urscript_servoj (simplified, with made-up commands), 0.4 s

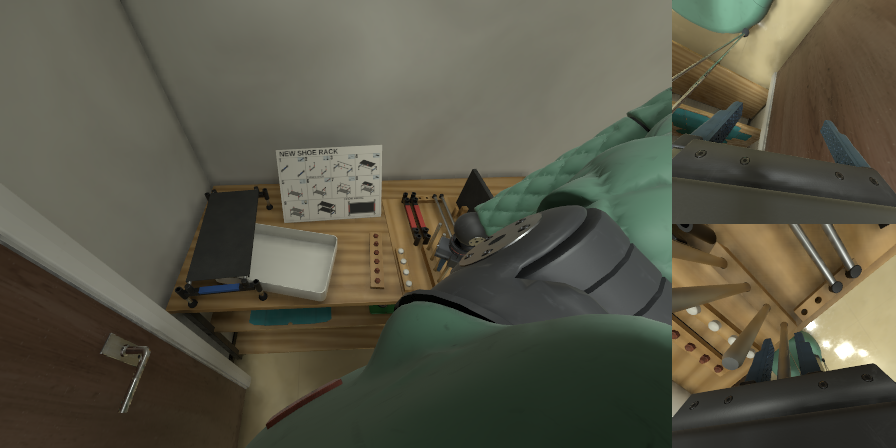R joints 21 105 -86 131 48 -35 -65, 228 -594 917, 0 0 -100, -91 -41 0, 30. L joints -56 34 -15 121 -18 -34 38, 154 298 697, 49 -6 -87, 21 98 5, 110. Torso joints 899. Base. Head -38 50. Camera 111 -51 1654, 51 -40 -76, -62 -79 0
right: servoj([0.3663, 1.8411, -1.4986, 2.2859, 0.8317, -0.6061, -1.1388])
right: rq_move(186)
left: servoj([-0.9845, 0.5945, -0.2659, 2.1179, -0.3109, -0.5968, 0.6555])
left: rq_move(0)
set_torso([0.899])
set_base([0.000, 0.000, 0.0000])
set_head([-0.6666, 0.8696])

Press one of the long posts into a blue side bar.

right: servoj([0.3656, 1.8413, -1.4984, 2.2848, 0.8330, -0.6047, -1.1402])
right: rq_move(255)
set_base([0.000, 0.000, -0.0001])
set_head([-0.6642, 0.8689])
